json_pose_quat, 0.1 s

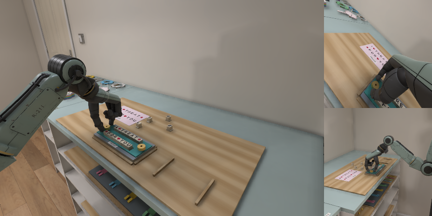R 291 428 909, 0 1 -100, 33 94 0, 16, tips 20 31 148, 20 81 150, 8 53 89, -13 48 80. Base. Camera 558 -117 1220, -9 91 -40, 100 10 -1
{"arm": {"position": [0.291, 0.428, 0.909], "rotation": [0.001, -0.168, -0.986, -0.003], "gripper": 0.016, "thumb": [0.020, 0.031, 0.148], "index": [0.020, 0.081, 0.150], "middle": [0.008, 0.053, 0.089], "ring": [-0.013, 0.048, 0.080]}, "base": [0.000, 0.000, 0.000]}

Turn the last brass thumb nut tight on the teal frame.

{"arm": {"position": [0.291, 0.428, 0.905], "gripper": 0.012, "thumb": [0.020, 0.035, 0.148], "index": [0.021, 0.075, 0.150]}}
